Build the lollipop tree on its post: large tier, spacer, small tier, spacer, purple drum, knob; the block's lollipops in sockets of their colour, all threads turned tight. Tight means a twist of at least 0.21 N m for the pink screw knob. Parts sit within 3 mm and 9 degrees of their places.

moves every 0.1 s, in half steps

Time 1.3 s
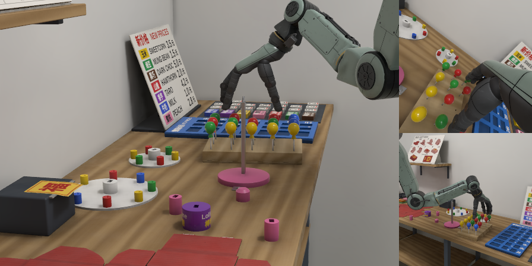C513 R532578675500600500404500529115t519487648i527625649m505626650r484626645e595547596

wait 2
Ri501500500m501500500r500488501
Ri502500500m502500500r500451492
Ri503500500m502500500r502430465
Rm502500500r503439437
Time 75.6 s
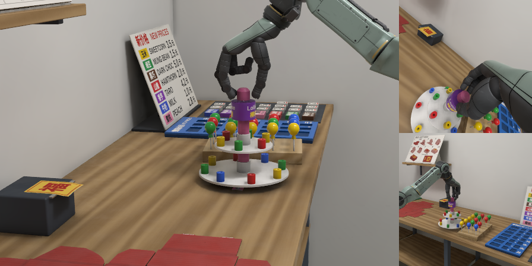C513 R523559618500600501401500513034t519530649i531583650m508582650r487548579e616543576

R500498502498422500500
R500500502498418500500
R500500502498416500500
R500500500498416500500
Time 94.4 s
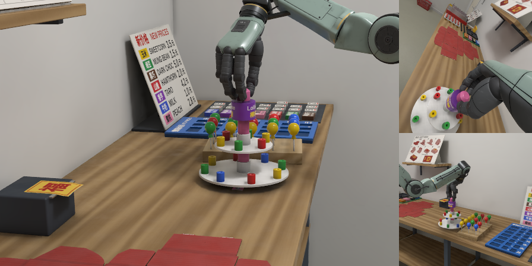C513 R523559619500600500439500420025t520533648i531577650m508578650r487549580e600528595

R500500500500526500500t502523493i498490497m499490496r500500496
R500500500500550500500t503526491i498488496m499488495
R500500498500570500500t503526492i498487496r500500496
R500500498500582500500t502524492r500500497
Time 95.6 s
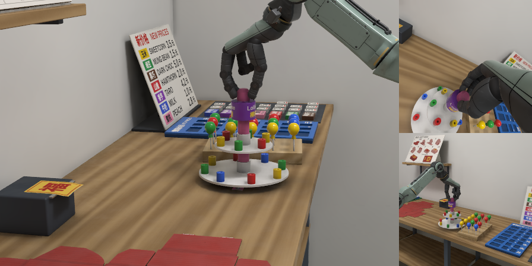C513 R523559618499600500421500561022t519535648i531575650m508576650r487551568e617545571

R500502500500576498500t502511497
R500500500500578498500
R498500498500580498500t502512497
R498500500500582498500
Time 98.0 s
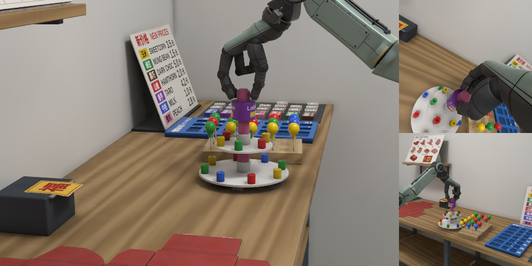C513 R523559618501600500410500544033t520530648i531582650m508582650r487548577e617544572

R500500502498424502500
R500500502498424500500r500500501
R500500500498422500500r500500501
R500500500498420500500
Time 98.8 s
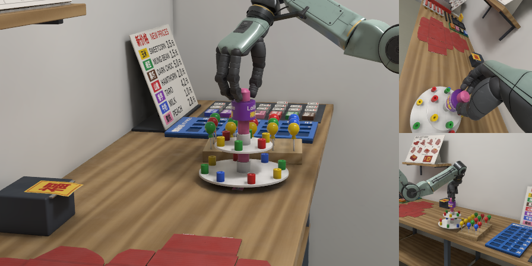C513 R523559619499600500428500431033t520530648i530582650m508582650r487548580e605533591

R500498500498452498500
R500498500498480498500
hold
hold
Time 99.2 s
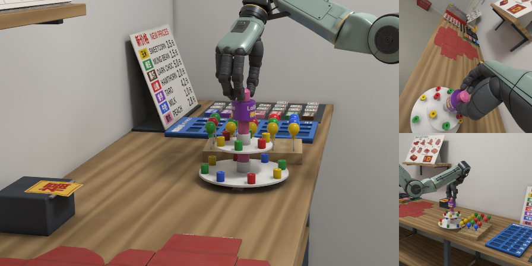C513 R523559619500600500440500420033t520530648i530582650m508582650r487548580e600528595

Ri500499500m500499500
R500500500500502500500t500504500i500496500m500495500
hold
R500500500502502500500i500496500m500495500
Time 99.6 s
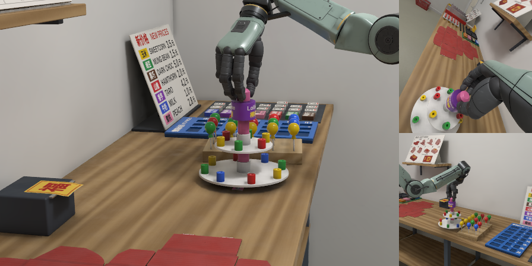C513 R523559619500600500439500421028t520532648i530579650m508579650r487548580e601528595

Rt500500501i500496500m500497500
R500500498500506500500t500507498i500497499m500497498r500500499
R500500498498530500500t502520494i499492497m499492496r500500497
R500500500500558500500t503529490i498488496m499488495r500500496
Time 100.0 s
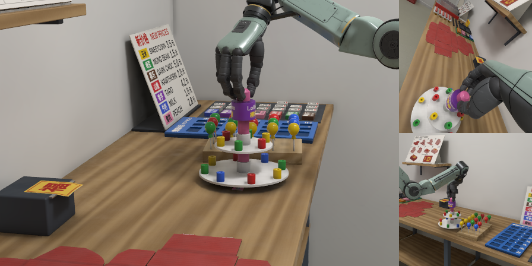C513 R523559619501600500426500432022t519535648i531576649m508576649r487548578e603531593

R500498498500574500500t503526492i498490497m499489496
R500498498500582500500i498488497m500488496r500500496
R498500498502584500500t503524492m500489496
R498500498502582500500t503522493i499489497m500490496r500500497
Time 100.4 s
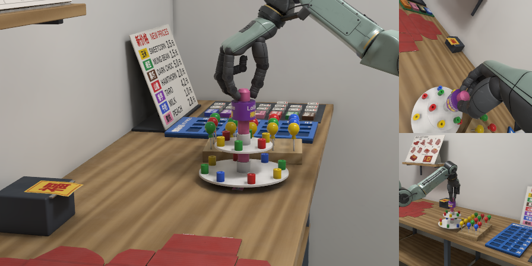C513 R523559619501600500401501489021t519536648i530575649m508575649r487548573e612540583

R500500498502578500500t503520494i499491497m500491497r500501497
R500500498502576500500t502518494i499492497m500492497r500501497
R500500498500576500500t502516496i499493498r500501497
R500500498500576500500t502515496m500493498r500501497
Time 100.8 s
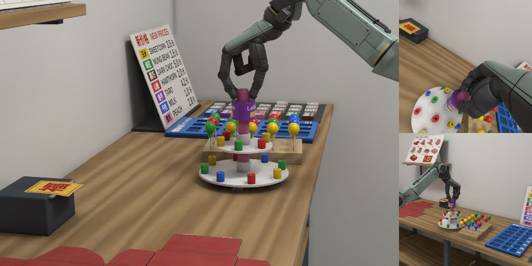C513 R523559618500600499411500546021t519535648i531576649m508576649r487549570e617544574

R498500498502576500500i499494498
R498500498502576498500t502514496r500502498
R498500498500576498500
R498500498500578498500t503513496m499493497
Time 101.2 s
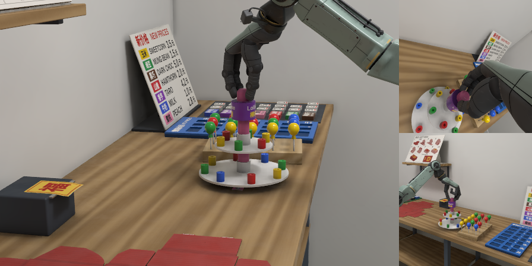C513 R523559618499600499452500588022t519535648i531576649m508576649r487551567e613544568

R498500500500582498500
R500500500500582498500t503514496
R500500498500576498500t502516496i498493498
R498498498500568498500t502518495i498492498m500493497
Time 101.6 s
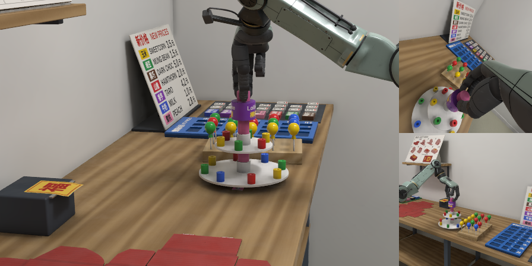C513 R523559618499600500510500599021t520535648i531576649m507576649r487552567e602538567

R500498500500542498500m500492497
R500498500500514498500
hold
R500498500500500498500t502516495
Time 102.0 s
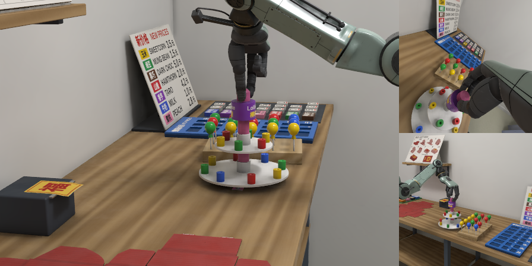C513 R522559618499600500523500597021t520536648i530576649m508576649r487552567e597535567

hold
Rt502513497i499494498m500494498
Rt501505499i500498499m500498499
Rt500499500i500501500m500501500
R500500500500498500500
R500500500500494500500t500499500i500501500m500501500
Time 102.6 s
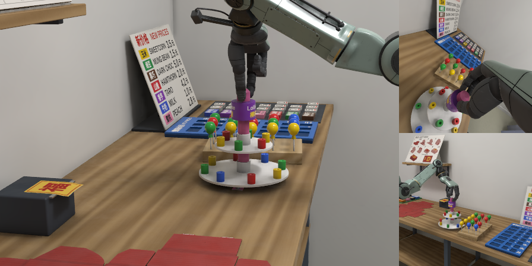C513 R522559618500600500522500598025t519534648i531577649m508577649r487552567e597535567

R500500500500472500500i500501500
R500500500500446500500t500498500i500503500m500503500
R502500498498430500500t500497500m500504500
R502500498498422502500t500497500
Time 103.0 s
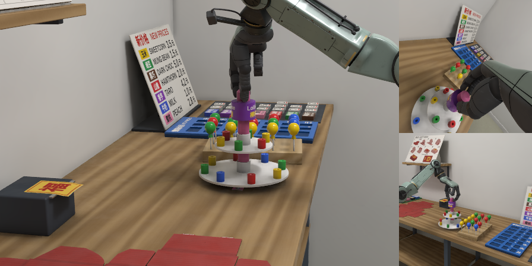C513 R522559618501600500486500599029t519532648i531580650m508580649r487552567e605540567

R502500500500418502500i500501500r500499503
R502500500500420502500i500501500r500499506
R500500500500422502500i500502500r500499507
R500500500500422502500r500499507
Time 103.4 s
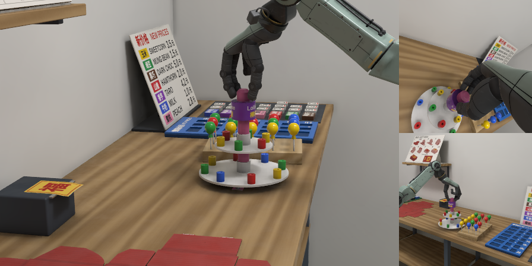C513 R523559618500600500431500572033t519530648i531581650m508582649r487550573e615544569

R500500502500424500500m501501500r500499506
R500500502498426500500r500498505
R500500500498426502500r500499503
R500502500498424502500
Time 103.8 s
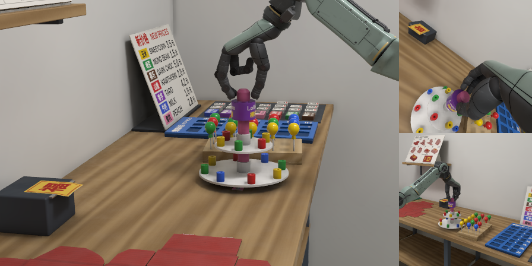C513 R523559618500600501403500522034t520530648i531583650m509583649r487548579e616544576

R500500500498424500500
R500500502498422500500
R500500502498418500500
R500500500498414498500
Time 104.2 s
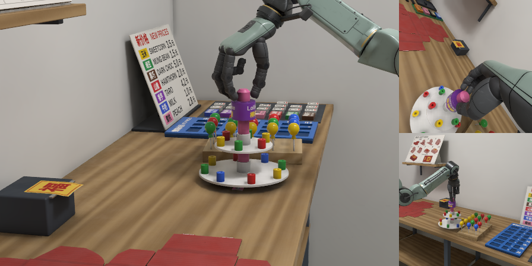C513 R523559618500600501407500462034t520530648i531583650m509583649r487549580e610538586

R500500500498420498500
R500498500498430500500
R500498500498456500500
hold
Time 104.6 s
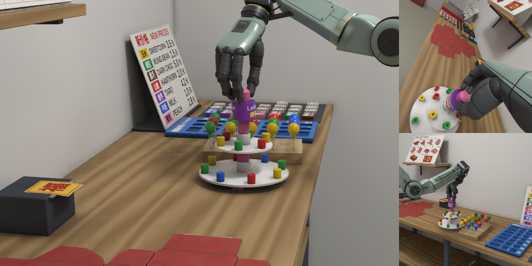C513 R522559619500600500437500422034t520530648i531583650m509583649r487549580e601529594

R502500498500498498500
hold
hold
Rt500504500i500497500m500496500
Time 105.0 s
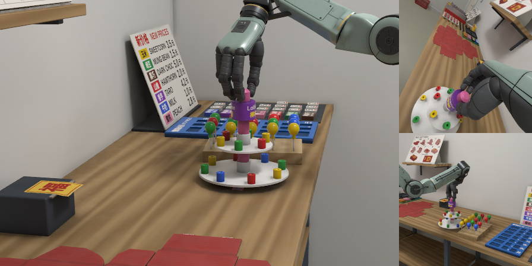C513 R523559618500600500438500421034t520530648i531583650m509583649r487549580e601529594

Ri500496500
R500498500500502500500m500496500
Rt500499500i500496500m500496500
R500500500500502500500i500496500m500496500
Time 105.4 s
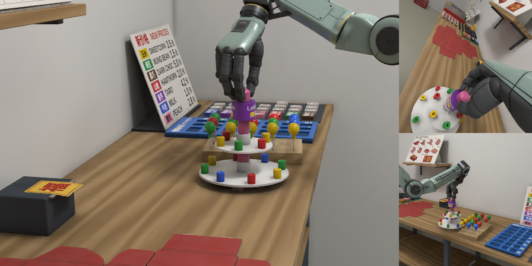C513 R523559619500600500437500422027t520533649i531578650m509578650r487549580e601529594

R500500500500504500500t500503500i500499500m500499500
R500500500500526500500t501515497i499496499m499495498r500500497
R500500500500552500500t502520495i499494498m499493497r500500496
R502500498500570500500t502518495i499493498
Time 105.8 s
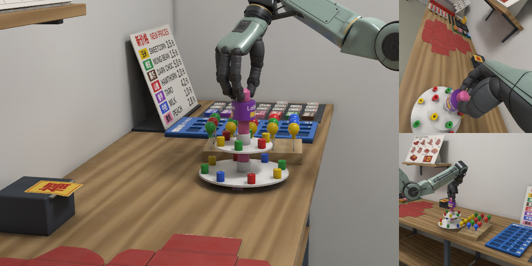C513 R523559619501600500423501437022t519535648i530577650m508576649r487549577e605533592

R500500496500582502500t502517495m500493497r500500497
R498500496500584502500t503520494i499489497m500490496r500500497
R498500498500580500500t503521494r500500497
R498500498502578500500t503520494r500500497
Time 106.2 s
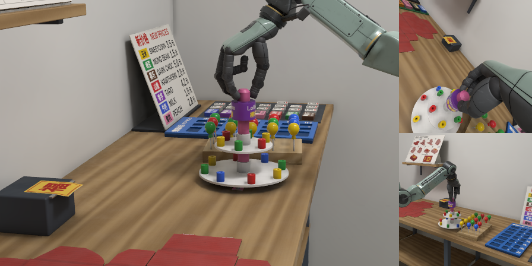C513 R523559619500600499400500494021t519536648i531576649m508576649r487549573e614541581

R498500498502578500500t503519495i498491498m499491497r500501497
R500500498502576500500t503518495i498492498m499492497r500501497
R500500498502574500500t503517496r500501497
R498500498500574500500t503515496i499493498m500493498
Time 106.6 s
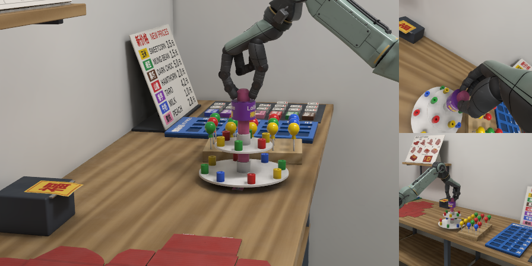C513 R523559618500600500414500550022t519536648i530576650m508576649r487550570e617545572

R498500498500576500500t503514496r500501498
R498500498502578498500t503513497m500494498r500502499
R498502498502578498500t503512497i499494498
R498502498500580498500
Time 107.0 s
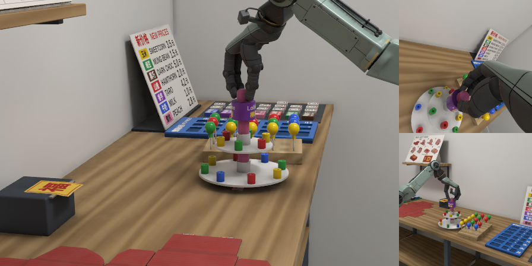C513 R523559618499600500456500590022t519535648i531576650m508576650r487551568e611543568

R498500498500584498500t502511497i499495498m500495498
R498500500500580498500i499494498
R498500500500570498500t502512497m500494498
R500500498500548498500t502514496i499493498
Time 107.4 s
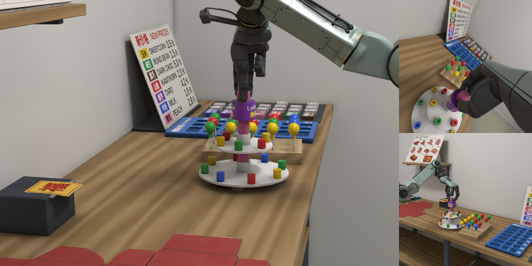C513 R523559618499600500514500599022t519535648i530576649m508576649r487552568e599537567

Rt503516496m500493498
Ri499492498
R500500500
Rt502514496i499493498
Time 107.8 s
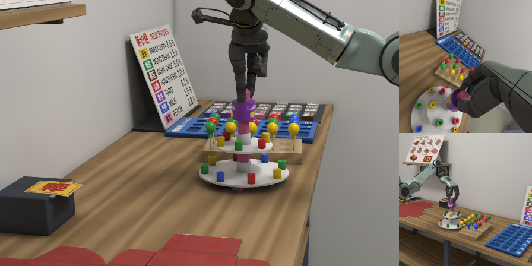C513 R523559618500600500523500597022t520536648i531577650m508576650r487552568e597535568

Rt501506499i499497499m500497499
Rt500499500i499500500m499500500
R500500500500498500500i500501500m500501500
Rt500499500m500501500
R500500500500478500500i500501500m501501500
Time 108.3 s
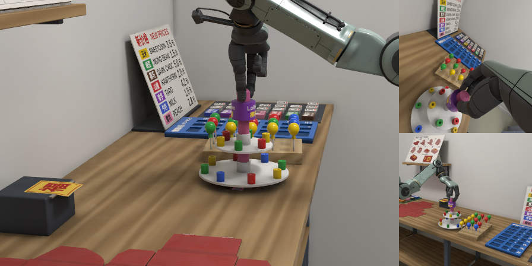C513 R523559618500600500522500598025t519534649i531578650m508578650r487552568e597535567

R500500500500450500500t500498500i500502500m500502500
R500500500500432500500t500496500i500504500m500504500
R500500500500424502500i500503500m500504500
R502500500500420502500t500498500i500501500r500499502
